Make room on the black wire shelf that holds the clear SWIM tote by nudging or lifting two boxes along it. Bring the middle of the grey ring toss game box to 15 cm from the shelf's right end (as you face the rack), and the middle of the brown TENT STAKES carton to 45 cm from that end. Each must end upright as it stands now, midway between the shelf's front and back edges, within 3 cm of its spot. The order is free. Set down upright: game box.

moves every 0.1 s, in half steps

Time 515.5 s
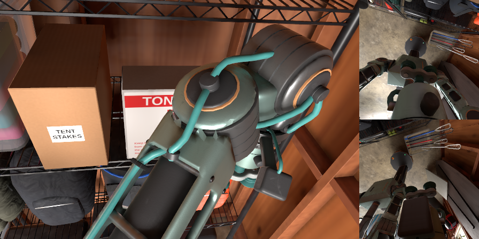C542 R530577303500600499598500517040e483570247 L413578277500600499599501517040e362570225

hold
R500504507501500502500
R499510518504500505500
R499522541509498511500
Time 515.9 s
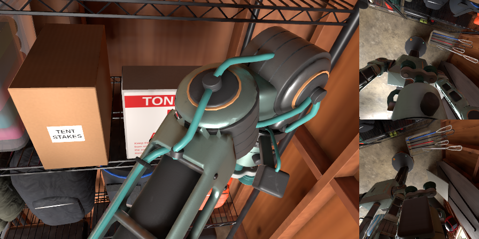C542 R529579306497600501598503517040e484570248 L413578277500600499599500517040e362570225

R499536568513496517500
R500548586517496522500
R499554594519496525500
R496552594522496529500
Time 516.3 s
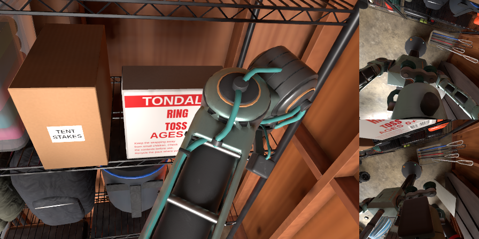C542 R529589325480597513596517522040e497572252 L413578277500600499599500517040e362570225

R494548585523494533500
R494544575523494533500e585536526
R494540565523494533500
R493536556521494534500
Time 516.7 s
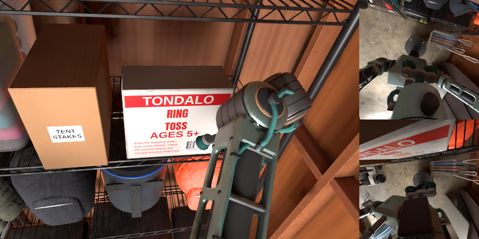C542 R528599341456586526588536530040e515580258 L413578277500600499599500517040e362570225

R494532548521494534500
R495528536523496533500
R496526528524496532500
R495520519526496531500
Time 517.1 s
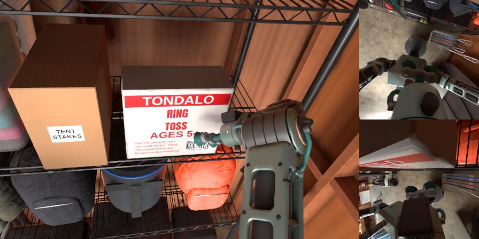C542 R526606349437568537577550540040e535591258 L413578277500600499599500517040e362570225

R494514512531498527500
R492506506533504517500e590586476
R489498499534510509500e579592482
R487496493534516502500e568592483
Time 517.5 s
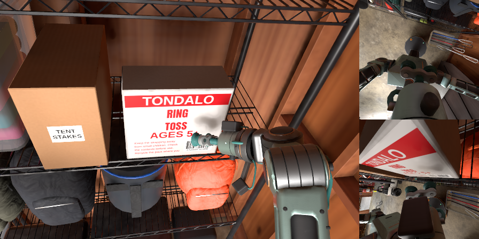C542 R524607350432549554574547549040e554609254 L414578277500600499599501517040e362570225

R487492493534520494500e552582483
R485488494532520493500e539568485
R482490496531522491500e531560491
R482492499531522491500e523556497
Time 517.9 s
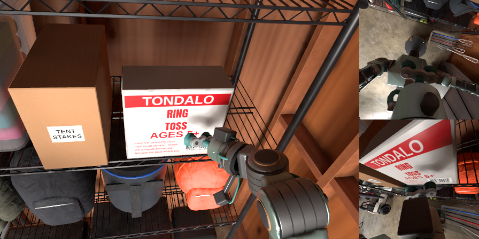C542 R521606349443539573582533546040e563625251 L413578277500600499599501517040e362570225

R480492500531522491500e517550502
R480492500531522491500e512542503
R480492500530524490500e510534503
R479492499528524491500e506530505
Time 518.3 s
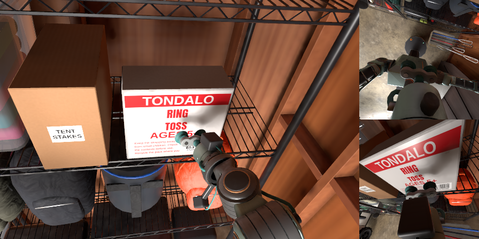C542 R516604349462522590593515535040e566634251 L413578277500600499599501517040e362570225

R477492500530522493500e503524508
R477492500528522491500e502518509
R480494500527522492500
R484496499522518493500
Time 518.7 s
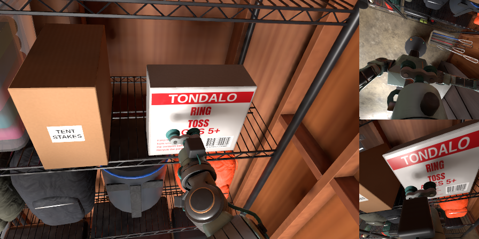C542 R512602349479505598598503521040e566638253 L413578277500600499599501517040e362570225

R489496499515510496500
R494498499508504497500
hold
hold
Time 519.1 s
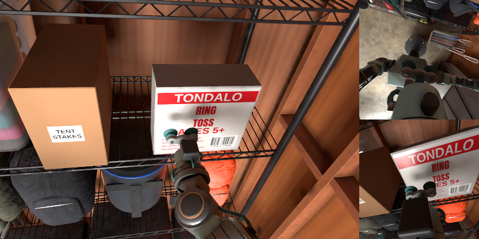C542 R511602349482500598598500518040e566638253 L413578277500600499599501517040e362570225

R509500506
R525500513
R551500524
R568500536500502500460
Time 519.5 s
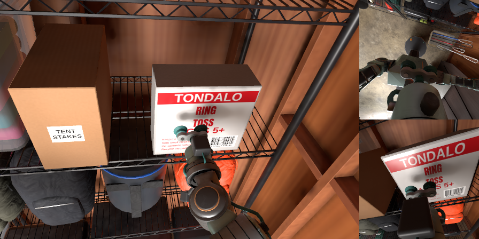C542 R519602353482500598598500518040e567641252 L413578277500600499599500517040e362570225

R562500548
R543500556
R518500547
R500500533
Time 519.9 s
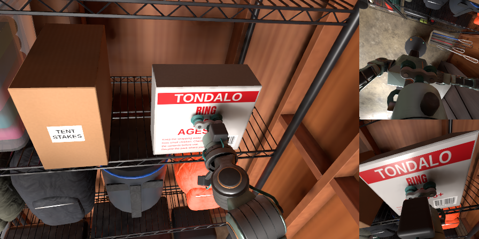C542 R527602364483501599599500517000e566640254 L414578277500600499599501517040e362570225

R493498520
R495498514501500502500
R499498508
hold
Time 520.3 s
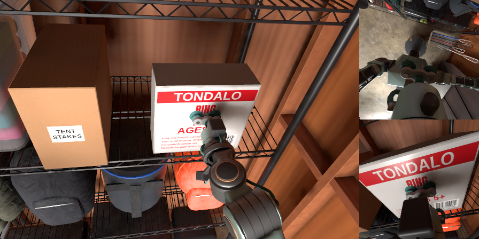C542 R526602366483500599599500517000e565639256 L414577276500600499599501517040e362570225

hold
hold
hold
hold
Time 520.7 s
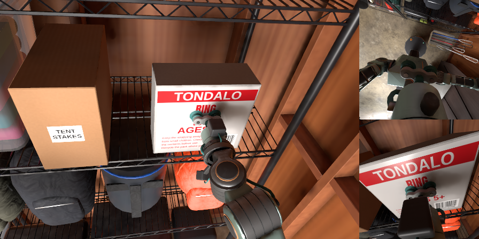C542 R526602367483500599599500517000e565638256 L413578277500600499599501517040e362570225

R495498504
R495498504
hold
hold
R496488501
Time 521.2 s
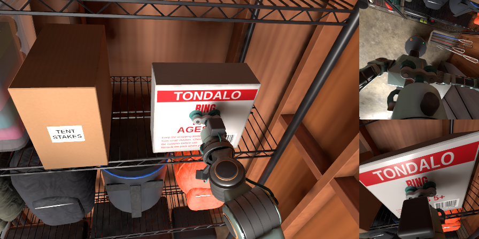C542 R526602367483500599599500517000e565638256 L414578277500600499599501517040e362570225

R496478501
R497470500
R496474498
R495478496
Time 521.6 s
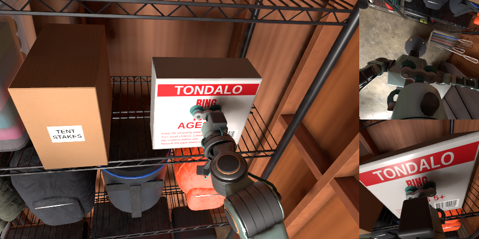C542 R526598367483501598599500517000e564635257 L414578277500600499599501517040e362570225

hold
hold
hold
hold
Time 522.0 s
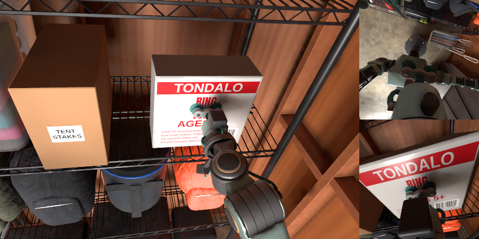C542 R526597367483501599599500517000e564634258 L414578277500600499599501517040e362570225

R497496500506500501500
R501496504
R507496515
R515496536
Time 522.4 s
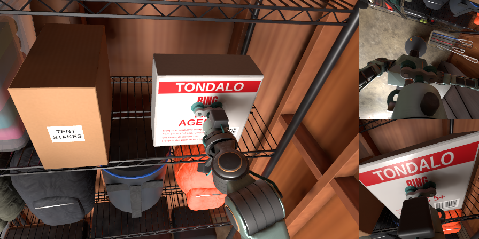C542 R527597369483500598598500517000e564635258 L414578277500600499599501517040e362570225

R526498561
R534498580500500500500
R541498592
R543498596
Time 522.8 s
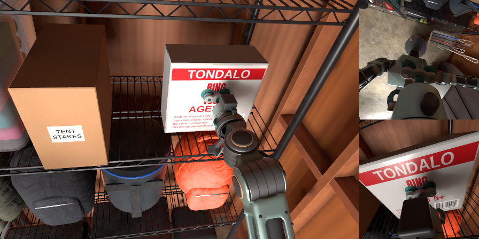C542 R534597382482500598598500518000e558629266 L414578277499600499599501517040e362570225

R543496593e453478564
R537502578
R527516558
R516520533
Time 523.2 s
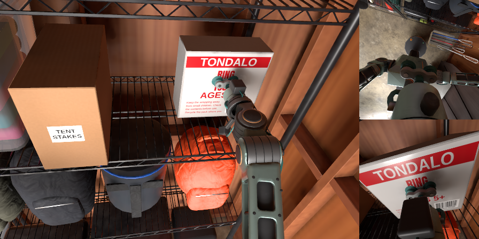C542 R544599403482500598598500518000e549626278 L414578277500600499599501517040e362570225

R505516514
R500510500501500502530
R498504497
hold
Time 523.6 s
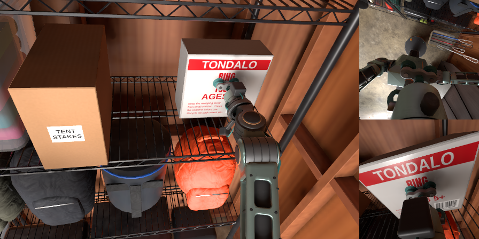C542 R545602404483500598598499517040e549627279 L414578277500600499599501517040e362570225

hold
hold
hold
hold
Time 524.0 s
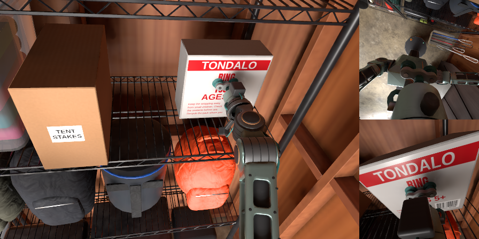C542 R544602404483500598598500517040e549627279 L413578277500600499599500517040e362570225

hold
hold
hold
hold
hold
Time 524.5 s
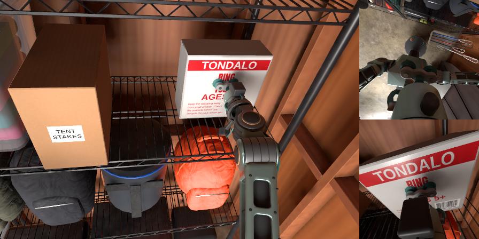C542 R544602404483500598598500517040e549627279 L413578277500600499599500517040e362570225

R500500497
hold
hold
hold
R500500487
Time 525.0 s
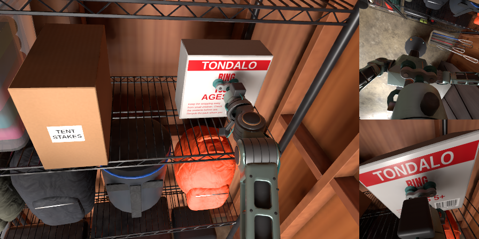C542 R544602404483500598598500517040e549627279 L413578277500600499599501517040e362570225

R503500470
R503500445
R497500424
R476506413
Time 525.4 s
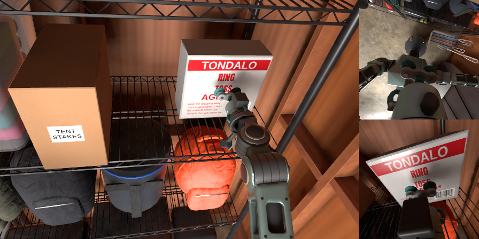C542 R544603393483500599599501517040e557631269 L413578277500600499599500517040e362570225

R453510412
R433512423499500498500
R422516434
R419516436
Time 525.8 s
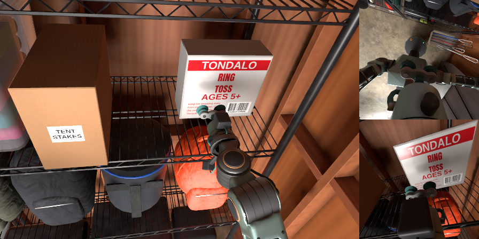C542 R529606374483500599599500517040e564637259 L413578277500600499599500517040e362570225

R420516435
R419516434
R419516434
R419516434
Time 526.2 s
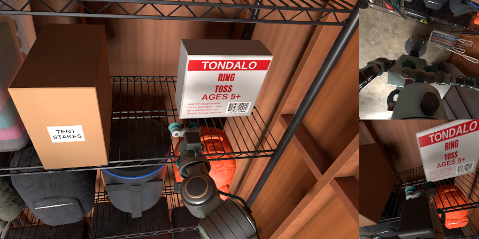C542 R512609360483500599599501517040e566639256 L414578277500600499599501517040e362570225

R419516436
R417516438e493482510
R415516439
R413514446
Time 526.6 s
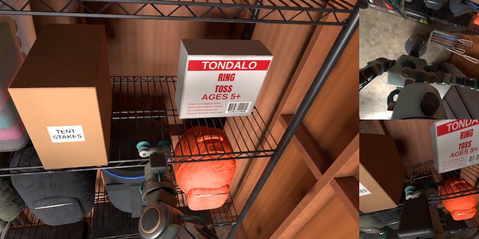C542 R494613346483500599599501517040e564635257 L413578277500600499599501517040e362570225

R408510449
R403510459
R399508467500498500500
R397504473
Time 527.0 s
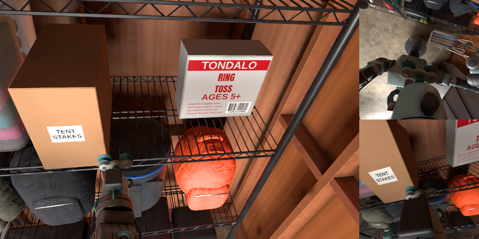C542 R473615338482500598598500518040e553616265 L413578277500600499599501517040e362570225

R397504481e387376526
R401502485e376378506
R413500488e381396490
R438500492e409428484
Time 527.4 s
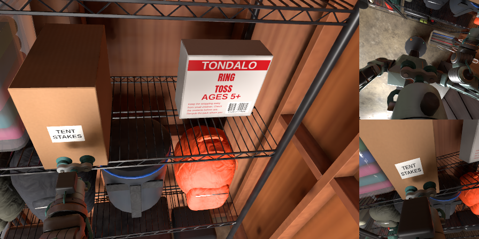C542 R453615335482500598598500518040e527591267 L413578277500600499599500517040e362570225

R464500495e443454481
R487500500e472476486
hold
R503502500
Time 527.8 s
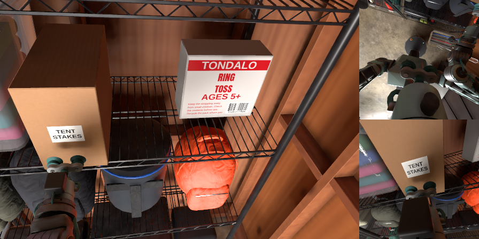C542 R450615335483500598598501517040e519585265 L413578277500600499599501517040e362570225

hold
R497500502
R494498509
R496500521500500500460
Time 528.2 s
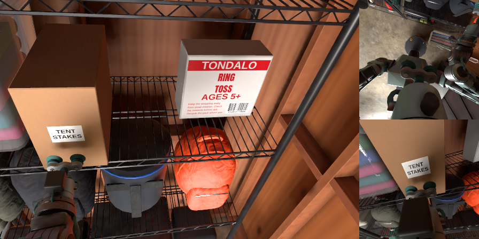C542 R449615336482500598598500518040e519585265 L413578277500600499599500517040e362570225

R497500535
R494500545
R494500538
R494500525
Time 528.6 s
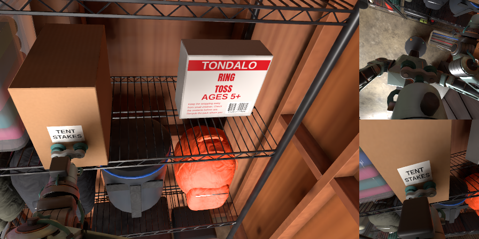C542 R448615344483500598598501517000e520588270 L413578277500600499599501517040e362570225

R494498515
R494498509
R498498507
hold
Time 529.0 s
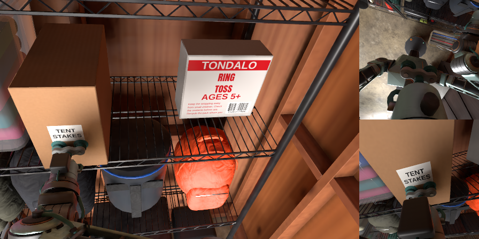C542 R448615346483500598598501517000e520589272 L414578276500600500599501517040e362570225

hold
hold
R502500506506502501500
R509500511510504500500
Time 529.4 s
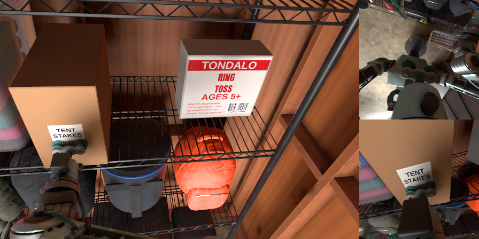C542 R448615347483499598598500517000e520590272 L413578276500600499599500517040e362570225

R524500522
R540500532506504501500
R552500538e550542510
R556500540504506499500e553546507
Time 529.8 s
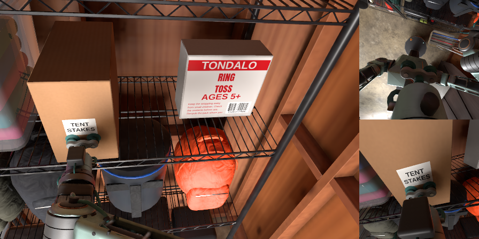C542 R455615353483497598599501517000e529596273 L413578277500600499599500517040e362569225

R559500541 L503500500
R556500540504506499500
R553500540
R553500540504506499500
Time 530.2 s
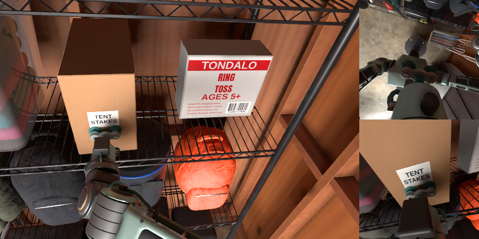C542 R465615360483497599599501517000e540606273 L413578276500600499599500517040e362570225

R551498537
R544498532
R533498523
R518498514
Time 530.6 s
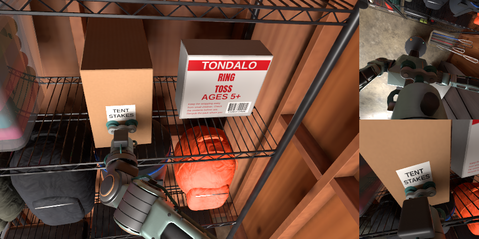C542 R475615367484497599599501516000e546612271 L414578277500600499599501517040e362570225

R506498505
hold
hold
hold
R503498500
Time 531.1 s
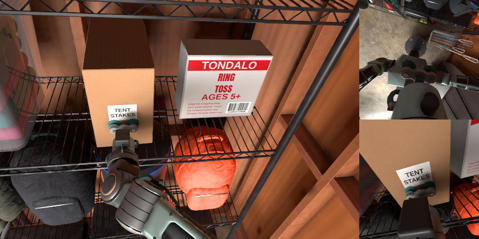C542 R475615367485497599599501515000e547613271 L413578277500600499599501517040e362570225

R506498501503504500500
R508498501 L500500500
R508498501
hold
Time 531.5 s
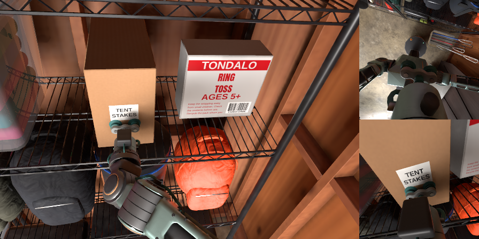C542 R476615367484497599599501516000e548614271 L413578277500600499599500517040e362570225

hold
hold
hold
R502498499503504500530
hold
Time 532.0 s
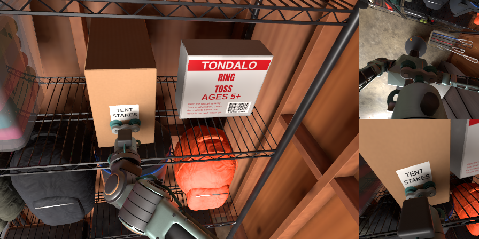C542 R477615367485497599599501515000e548614270 L413578277500600499599500517040e362570225

hold
hold
hold
R498502501
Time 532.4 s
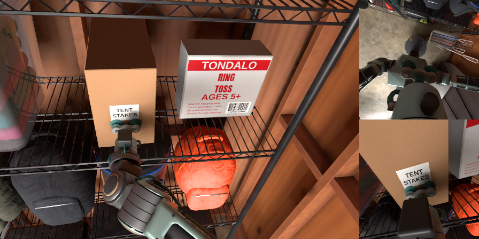C542 R477615367486495599599501514040e548614271 L413578277500600499599501517040e362570225

R499502496
R502502486
R505500471
R510498450
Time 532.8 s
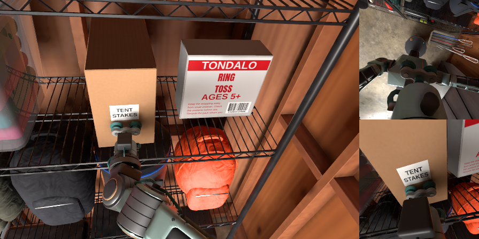C542 R477615365486496599599501514040e549614269 L413578277500600499599500517040e362570225

R513498432
R515500418e526510465
R515500418e525518473
R514500426e519520485
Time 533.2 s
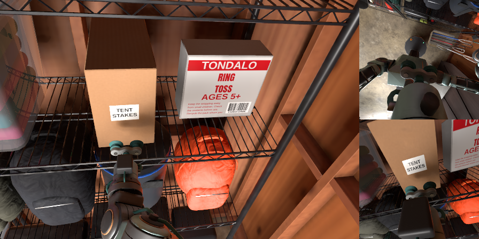C542 R480615347486495599599501514040e555617262 L413578276500600499599500517040e362570225

R511500446499502498500e511512491
R507500467e505506496
R503500480e502502499
R500500493
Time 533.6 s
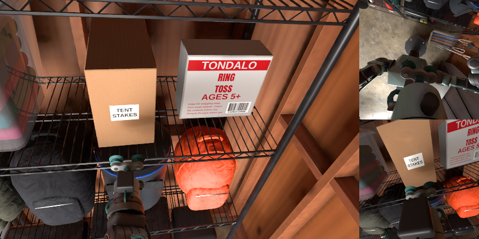C542 R482615338486496599599500514040e557619261 L413578277500600499599500517040e362570225

hold
hold
hold
hold
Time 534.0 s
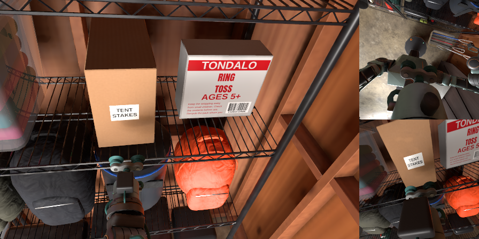C542 R482615338487496599599500513040e556619261 L413578277500600499599500517040e362570225

hold
hold
hold
hold
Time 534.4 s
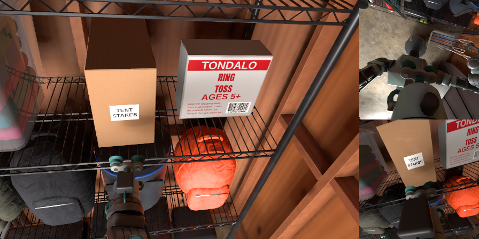C542 R482615338487496599599500513040e556619261 L413578277500600499599500517040e362570225

done
